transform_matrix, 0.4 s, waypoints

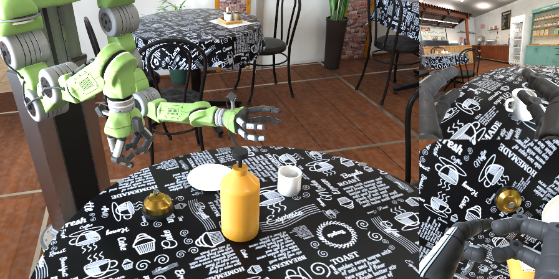R 567 -288 947, 0 0 -100, 0 100 0, 0, tips 0 0 147, 18 12 108, -18 11 108, -18 -11 109. L 734 135 907, 99 5 9, 5 -100 -4, 90, tips 18 53 147, 18 -53 147, -18 -53 147, -18 53 147. Camera 1220 -873 1491, -50 71 -50, 83 56 -4
right matrix: -1.000 0.000 -0.001 0.567 0.000 1.000 0.000 -0.288 0.001 0.000 -1.000 0.947; gripper: 0.000; thumb: 0.000 0.000 0.147; index: 0.018 0.012 0.108; middle: -0.018 0.011 0.108; ring: -0.018 -0.011 0.109
left matrix: -0.090 0.051 0.995 0.734 -0.047 -0.998 0.047 0.135 0.995 -0.042 0.092 0.907; gripper: 0.090; thumb: 0.018 0.053 0.147; index: 0.018 -0.053 0.147; middle: -0.018 -0.053 0.147; ring: -0.018 0.053 0.147

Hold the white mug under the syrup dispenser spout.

right thumb: 0.000 0.000 0.146; index: 0.018 0.012 0.109
left matrix: -0.128 -0.291 0.948 0.768 -0.049 -0.953 -0.299 0.111 0.991 -0.085 0.107 0.888
